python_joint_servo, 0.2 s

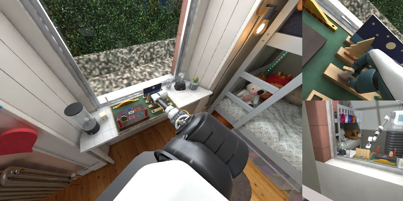R joints 14 33 56 32 -39 2, 457 -549 782, -1 0 -100, 94 -33 -1, 2, tips 15 37 125, 24 54 126, 6 55 126, -10 40 66, -21 39 59. Torso joints 444. Base. Head -47 49. Camera 44 -63 1549, 45 -48 -75, -73 -68 0
arm.servo_j([0.245, 0.574, 0.979, 0.553, -0.674, 0.030])
arm.gripper.move(0.002)
arm.move_thumb(0.015, 0.037, 0.125)
arm.move_index(0.024, 0.054, 0.126)
arm.move_middle(0.006, 0.055, 0.126)
arm.move_ring(-0.010, 0.040, 0.066)
arm.move_little(-0.021, 0.039, 0.059)
torso.move(0.444)
base.move(0.000, 0.000, 0.000)
head.move(-0.822, 0.852)

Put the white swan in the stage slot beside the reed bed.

arm.servo_j([0.245, 0.573, 0.978, 0.552, -0.672, 0.030])
arm.gripper.move(0.000)
arm.move_thumb(0.018, 0.057, 0.117)
arm.move_index(0.022, 0.044, 0.122)
arm.move_middle(0.005, 0.047, 0.122)
arm.move_ring(-0.010, 0.040, 0.063)
arm.move_little(-0.020, 0.039, 0.056)
head.move(-0.820, 0.852)
